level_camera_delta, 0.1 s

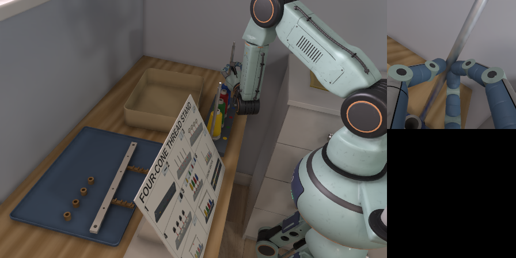R 220 568 1163, -12 -7 99, 99 6 13, 4, tips 0 -16 146, 7 3 145, -3 4 145. Base. Camera 751, 6 61 79, 99 -10 0

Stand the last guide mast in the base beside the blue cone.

R503502499499500500509t500520489i477488483m521485481 B500500500
